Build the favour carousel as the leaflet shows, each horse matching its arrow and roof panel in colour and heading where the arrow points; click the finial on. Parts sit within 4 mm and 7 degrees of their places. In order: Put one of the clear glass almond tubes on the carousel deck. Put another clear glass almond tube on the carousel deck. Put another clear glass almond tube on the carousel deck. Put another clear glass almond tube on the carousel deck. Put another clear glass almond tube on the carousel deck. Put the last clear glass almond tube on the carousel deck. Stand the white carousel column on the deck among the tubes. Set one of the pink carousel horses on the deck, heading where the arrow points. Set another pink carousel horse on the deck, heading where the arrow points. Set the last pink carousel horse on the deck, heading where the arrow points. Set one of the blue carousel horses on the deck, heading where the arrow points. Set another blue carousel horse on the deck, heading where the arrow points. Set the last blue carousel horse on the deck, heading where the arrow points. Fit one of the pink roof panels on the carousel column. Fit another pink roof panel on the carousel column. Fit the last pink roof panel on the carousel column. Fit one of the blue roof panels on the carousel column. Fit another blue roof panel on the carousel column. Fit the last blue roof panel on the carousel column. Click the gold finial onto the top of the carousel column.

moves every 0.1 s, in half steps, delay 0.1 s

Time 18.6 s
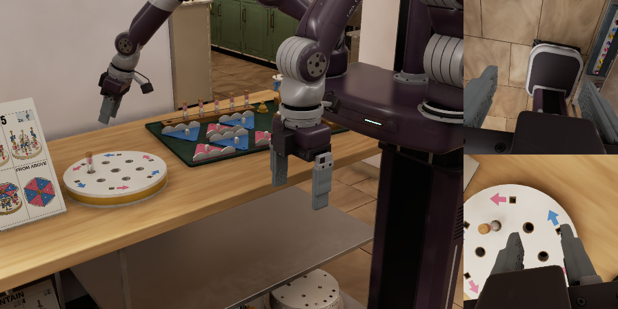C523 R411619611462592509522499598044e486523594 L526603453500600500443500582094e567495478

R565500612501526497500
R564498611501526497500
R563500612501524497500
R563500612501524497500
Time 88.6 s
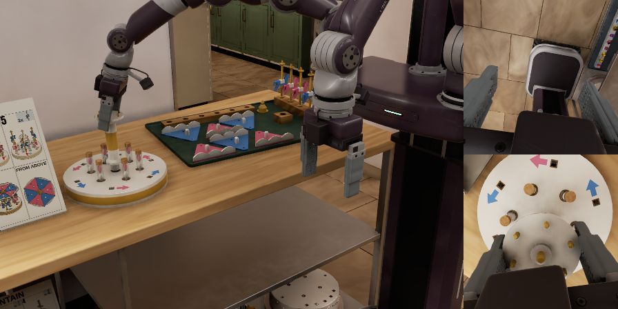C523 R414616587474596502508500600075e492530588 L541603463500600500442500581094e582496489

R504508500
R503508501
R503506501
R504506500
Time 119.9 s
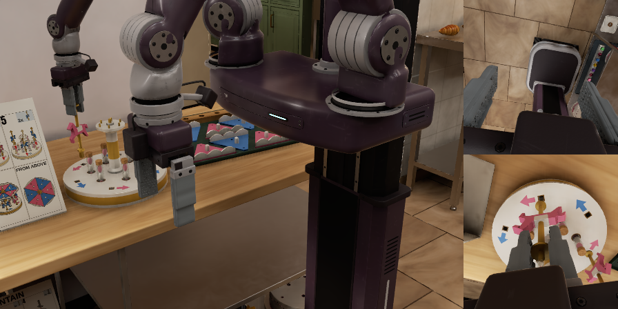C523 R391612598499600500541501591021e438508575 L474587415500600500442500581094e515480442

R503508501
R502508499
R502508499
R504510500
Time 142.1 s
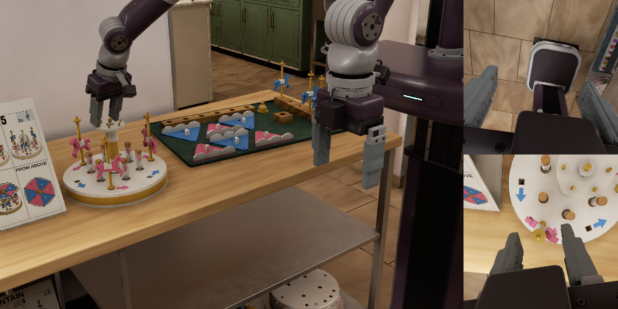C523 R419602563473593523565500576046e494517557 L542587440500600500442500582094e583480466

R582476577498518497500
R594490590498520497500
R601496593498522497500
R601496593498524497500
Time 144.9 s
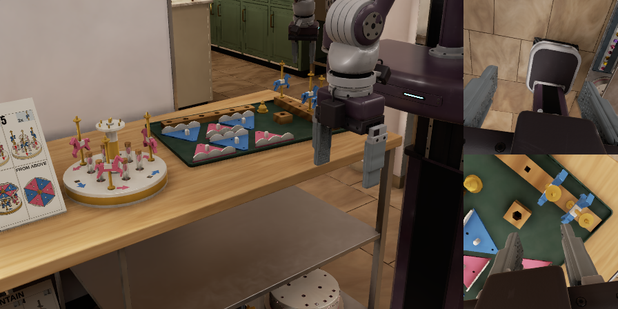C523 R562606703505599516597500474046e562504638 L542587440500600500442500582094e583480466

R531520528502506499500
R513506511503504498500
hold
hold
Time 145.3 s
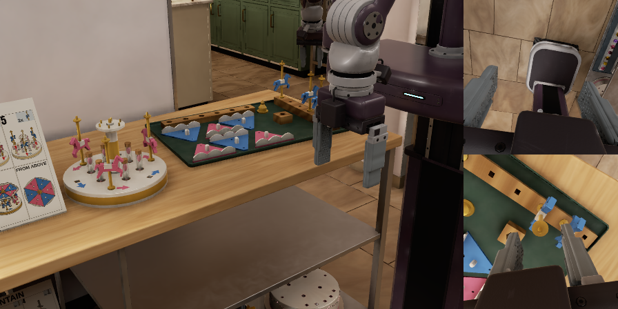C523 R568611709506599516595500469046e566514643 L542587440500600500442500582094e583480466

hold
hold
hold
hold
R498498497
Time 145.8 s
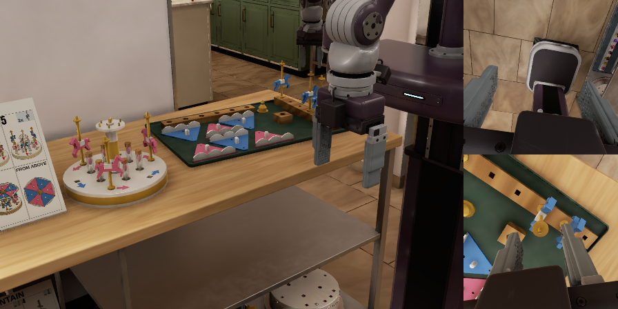C523 R568611709506598517595500469046e566514643 L542587440500600500442500582094e583480466

hold
hold
hold
R502508499
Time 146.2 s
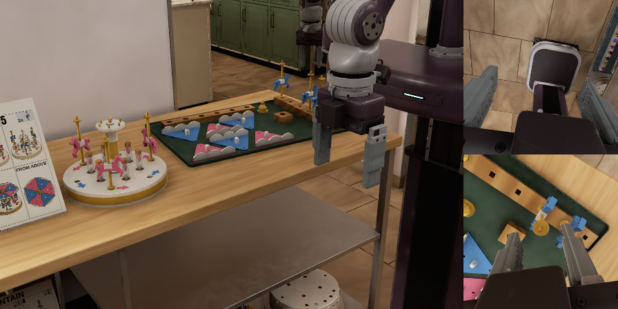C523 R568611709506598517595500469046e566514643 L542587440500600500442500582094e583480466

R502520499
R502536499500498500500
R501546502500498500497
R502540503
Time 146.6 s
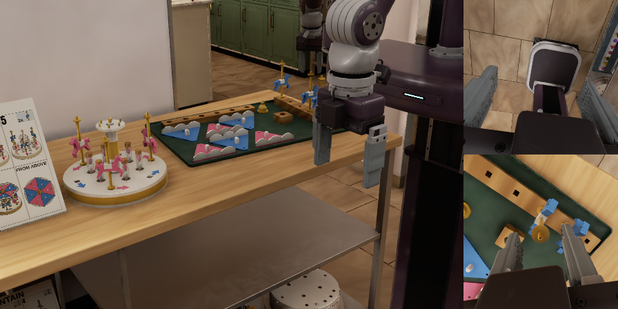C523 R568617709506598516595499470043e566518644 L542587440500600500442500582094e583480466

R502530503503500501493
R501520502
R502514499500500500500
hold
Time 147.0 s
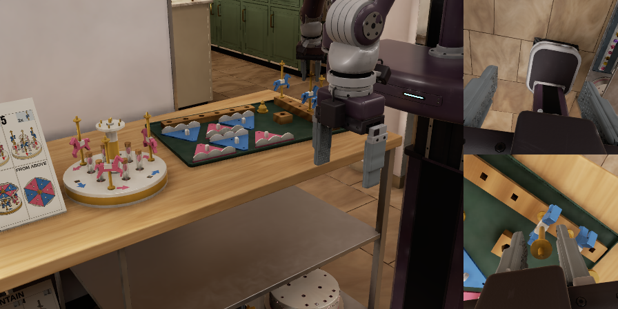C523 R568624710506598517595500470036e566524645 L542587440500600500442500582094e583480466

hold
hold
R501498497500500500476
hold
hold
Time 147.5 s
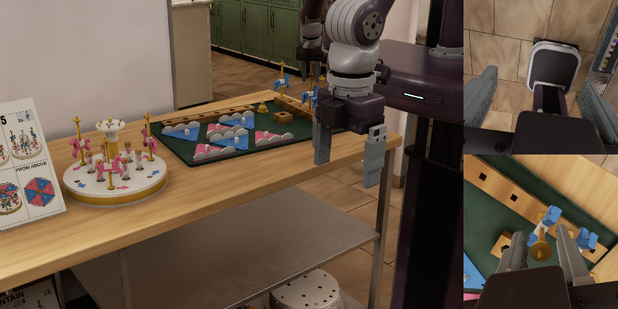C523 R568624710506598517595500470036e566525646 L542587440500600500442500582094e583480466

hold
hold
hold
R501488497
R501476497
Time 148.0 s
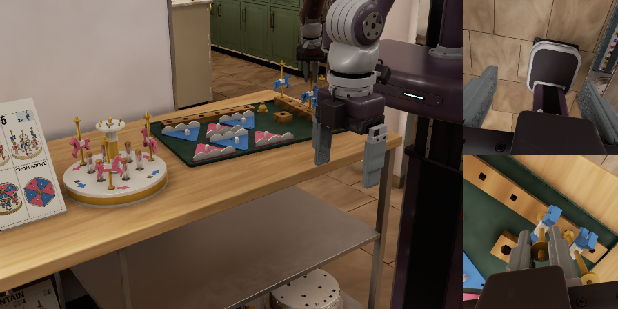C523 R568624710506598517595500470021e566525646 L542587440500600500442500582094e583480466

R499458498
R500448500
R501454497
R501470497
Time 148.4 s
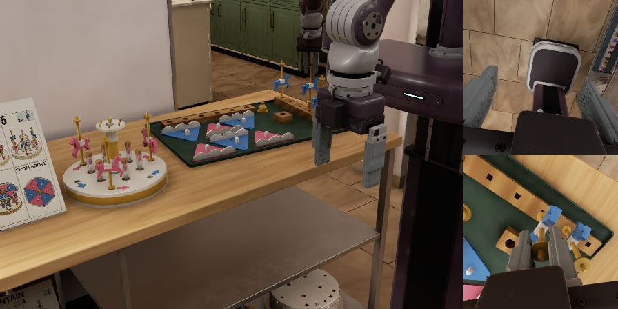C523 R568615710506598517595500470021e566519644 L542587440500600500442500582094e583480466

R501484497
hold
hold
R500498500
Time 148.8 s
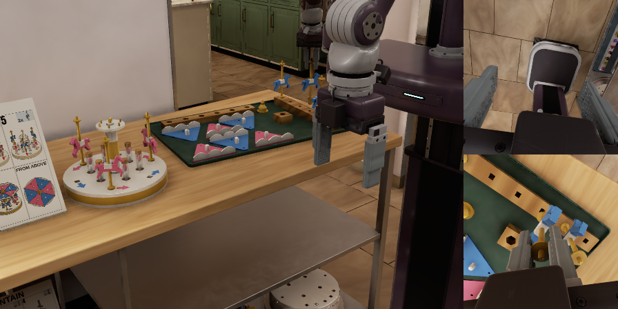C523 R568613710506598517595500470021e566516644 L542587440500600500442500582094e583480466

hold
B501499500
B508496500
B520489500
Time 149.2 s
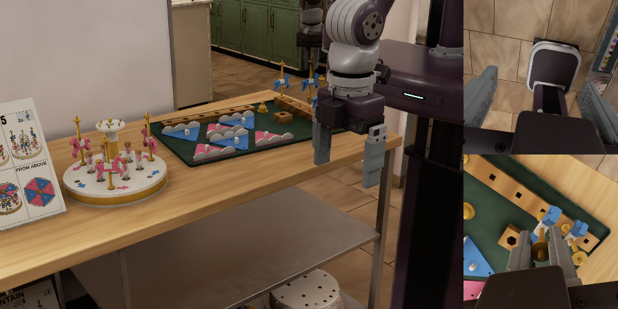C523 R568613710505598517595500470021e566517644 L542587440499600500442500582094e583480466

B532482500
B541477501
B547474501
B548473500
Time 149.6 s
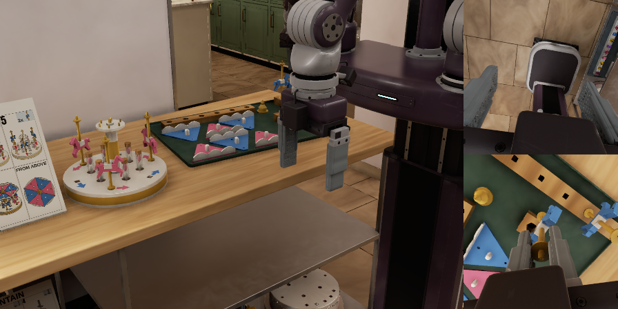C523 R550613708506598517595500470021e551516642 L525587438500600500442500582094e568480464

B543476500
B534481500
R511496498501500502500 B522488500
hold
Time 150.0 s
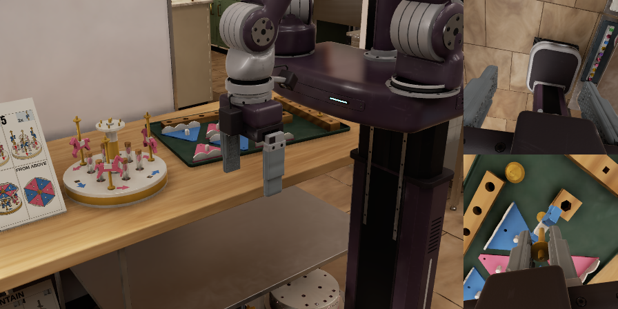C523 R529613706506598517595499470021e530516640 L504587436500600500442500582094e548480462

hold
hold
hold
hold
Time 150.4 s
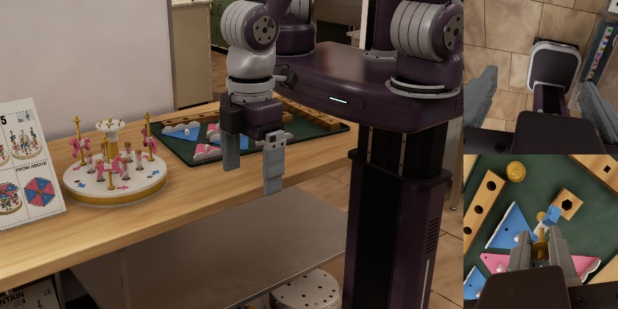C523 R531612706505598517595500470021e528516639 L505587436499600500442499581094e545480462

hold
hold
hold
hold
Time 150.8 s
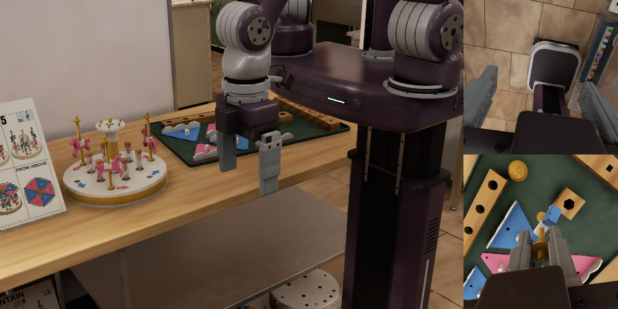C523 R529613706506598517595500470021e528516639 L504587436500600500442500582094e545480462

hold
R490498492500494500500
R477496481500484500500
R450492460500466500500
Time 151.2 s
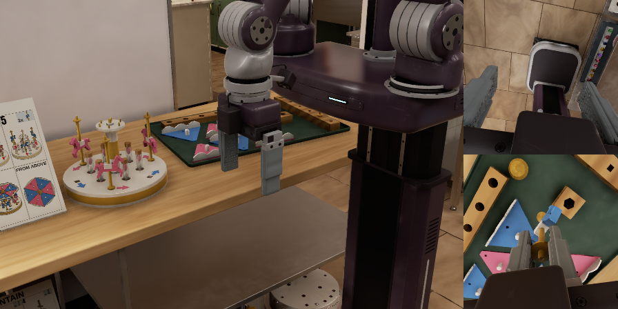C523 R528613705505598517596500473021e527516639 L504587436500600500442500582094e545480462

R422490440500450500500
R404488425500438500500
R397488417498430501500
R393490415497428499500
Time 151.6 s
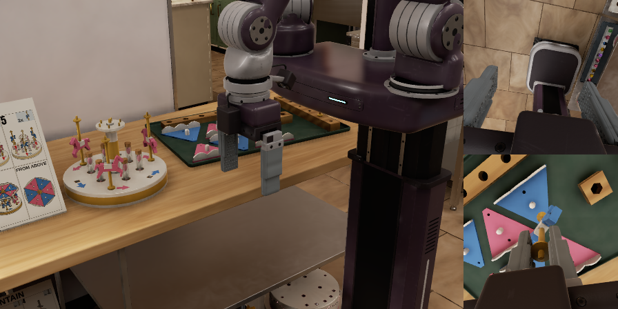C523 R510611692498598519599499514021e520506634 L504587436500600500442500582094e545480462

R394492417498428501500
R394496417498428501500
R394496417498428501500
R396498416498428501500
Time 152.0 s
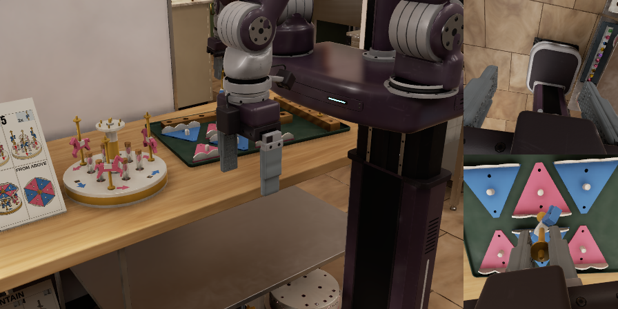C523 R487610674490598515578498563021e509499626 L504587436500600500442500582094e545480462

R395498414497426502500
R395498414498428501500
R393498415498428501500
R396498416498428501500
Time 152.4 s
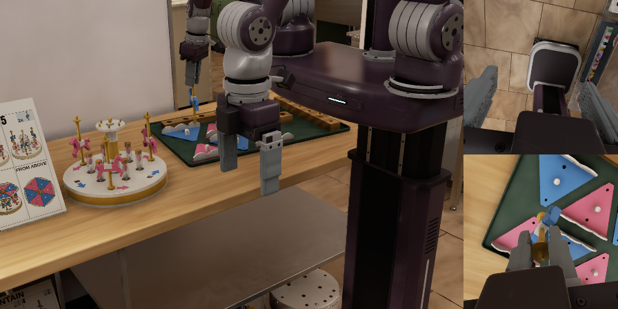C523 R464610655485599507534498594021e496497618 L504587436500600500442500582094e545480462

R396498416498426501500
R396498416498428501500
R396496416498428501500
R398496416499428503500
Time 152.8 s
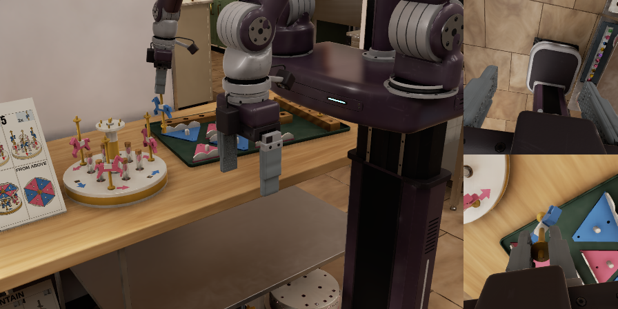C523 R441610636484599498479499598021e483499609 L504587436500600500442500582094e545480462

R399498418498428504500
R404498422497432502500
R417498431499440503500
R443498452499460503500
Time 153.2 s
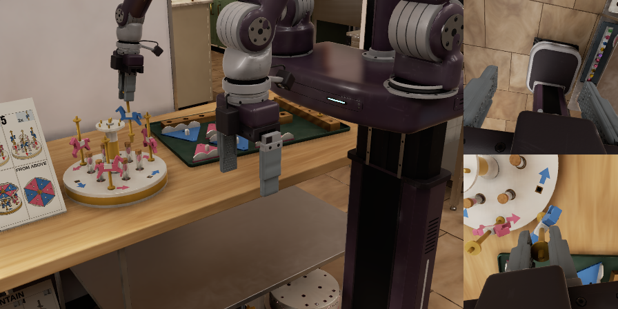C523 R419610619488599490433499574021e471505600 L504587436500600500442500582094e545480462

R470496474499478503500
R488496488
hold
R502498499500500500500
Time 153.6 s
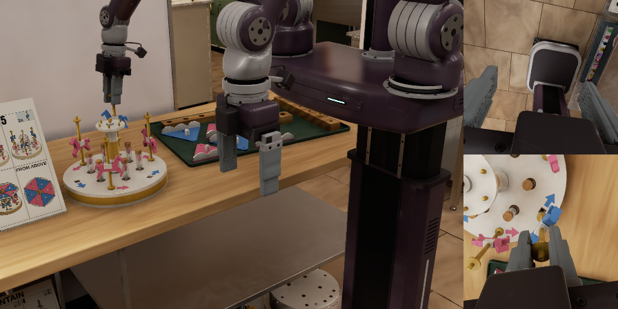C523 R413610614488599488423499564021e467509596 L504587436500600500442500582094e545480462

hold
hold
R504500500
R504504500
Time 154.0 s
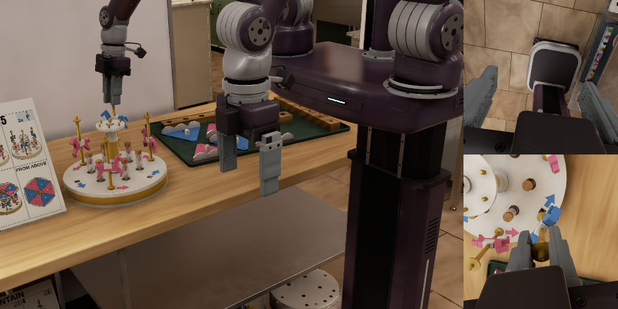C523 R413610614488599488423499564021e467509596 L504587436500600500442500582094e545480462

R503508501
R503510501
R503510501
R502508499
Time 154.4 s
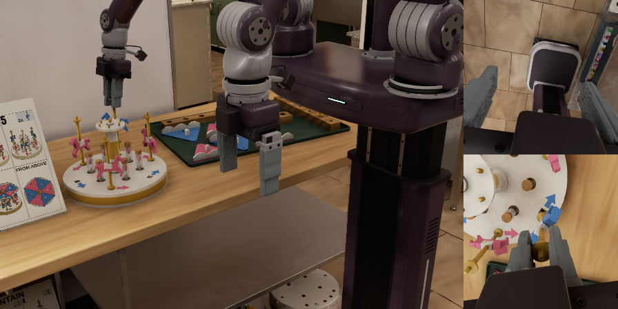C523 R413613614488599488423499564021e466510596 L504587436500600500442500582094e545480462

R502508499
R503508501
R504508500
R504508500500498500500
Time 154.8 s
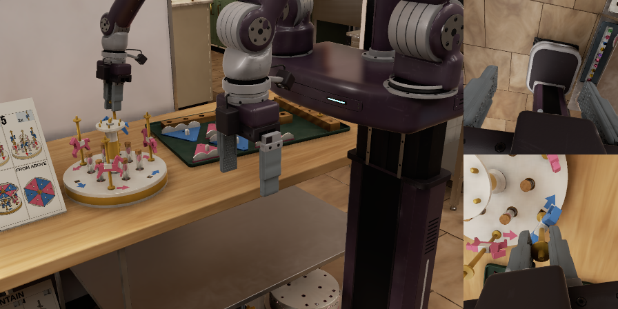C523 R413615614488599488423499564021e466512597 L504587436500600500442500582094e545480462

R504508500
R502508499
R502508499
R503508501
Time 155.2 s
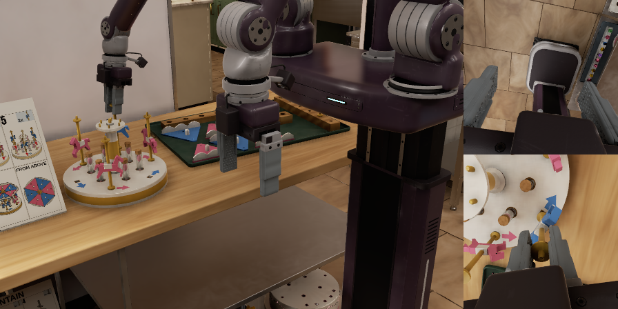C523 R413617614489599488422499563021e465514597 L504587436500600500442500582094e545480462

R503510501
R503510501
R504508500
R504508500
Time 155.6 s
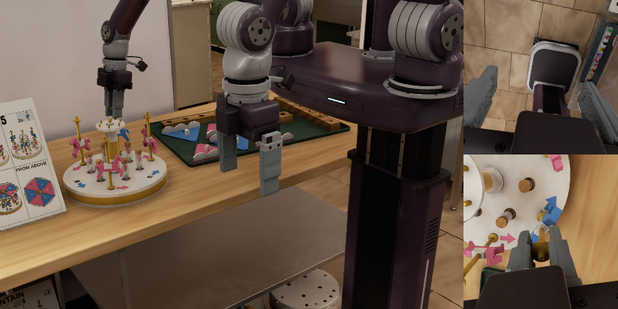C523 R413620614489599487422499563021e464516597 L504587436500600500442500582094e545480462

R502508499
R502506499
hold
R504500500
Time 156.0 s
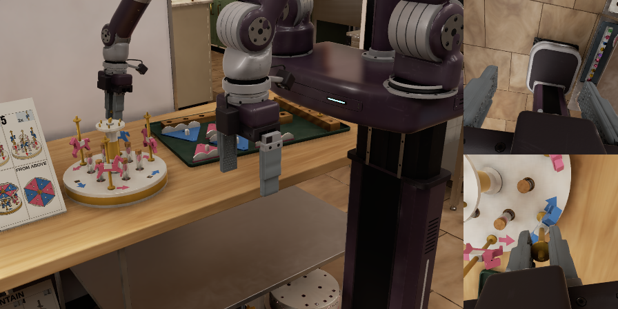C523 R413622614489599488422499563021e464518598 L504587436500600500442500582094e545480462

R504498500
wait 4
R504498500
hold
hold
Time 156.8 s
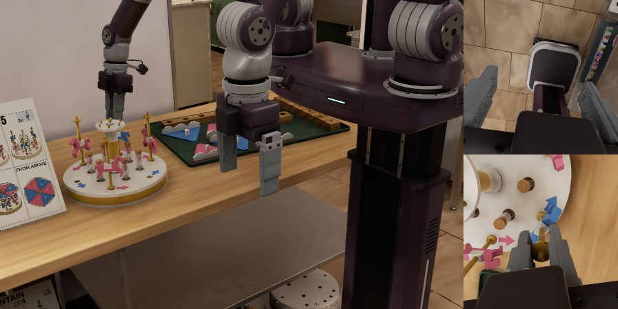C523 R413622614488599488422499563021e464518598 L504587436500600500442500582094e545480462

R504498500500500500525
hold
hold
hold
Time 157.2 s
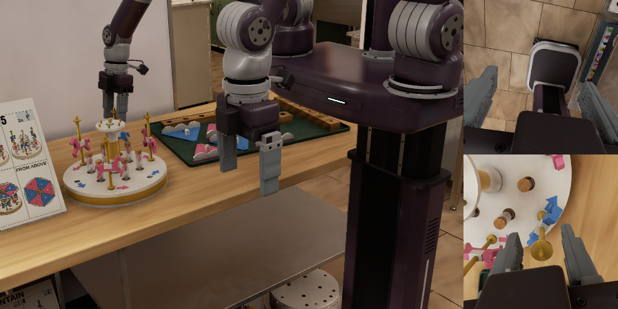C523 R413622614488599488422499563046e464518598 L504587436500600500442500582094e545480462

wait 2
R502486499
R502468499
R503440501
R505414501500502500500
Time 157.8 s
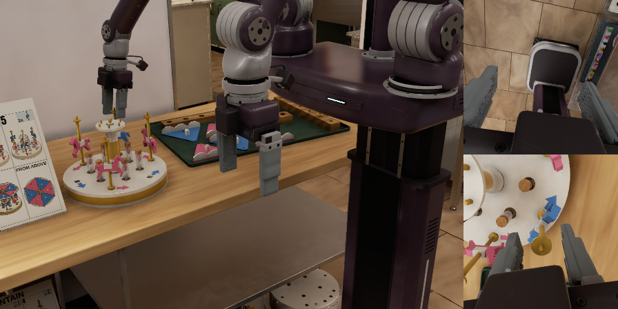C523 R413618614488599488422499563046e465515597 L504587436500600500442500582094e545480462

R513406511500508500500
R524412525500514500500
R544442550498528501500
R564470576498544501500
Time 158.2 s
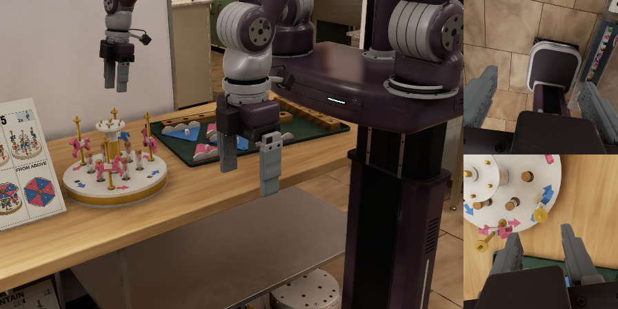C523 R417599618486598489428498569046e471502597 L504587435500600500442500582094e545480462

R578488591498552501500
R586496596498556501500
R586500596498556501500
R587502595498558501500
